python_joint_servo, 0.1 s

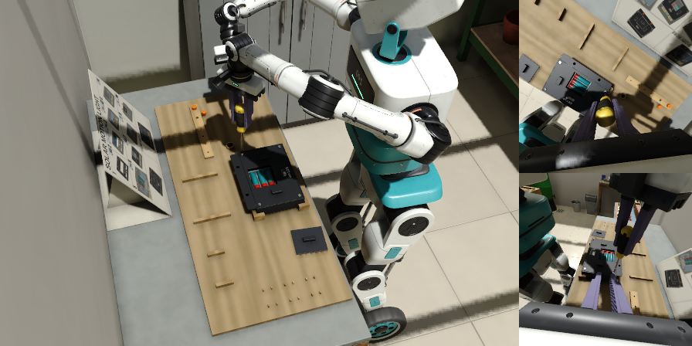R joints 76 68 -74 102 -49 71 -67, 426 -177 1048, -6 76 -64, 100 8 0, 20. L joints 121 -6 -113 69 -52 79 111, 456 -73 1066, 0 0 -100, 72 -70 0, 33. Torso joints 394. Base. Camera 665 1165 2312, -13 -63 -76, -98 20 0
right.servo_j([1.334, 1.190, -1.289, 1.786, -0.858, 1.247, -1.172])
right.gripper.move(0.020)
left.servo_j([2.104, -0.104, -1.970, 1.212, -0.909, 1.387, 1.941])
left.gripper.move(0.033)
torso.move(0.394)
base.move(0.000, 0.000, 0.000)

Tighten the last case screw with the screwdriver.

right.servo_j([1.334, 1.189, -1.289, 1.783, -0.857, 1.248, -1.172])
left.servo_j([2.044, -0.083, -1.900, 1.207, -0.989, 1.428, 1.468])
left.gripper.move(0.000)
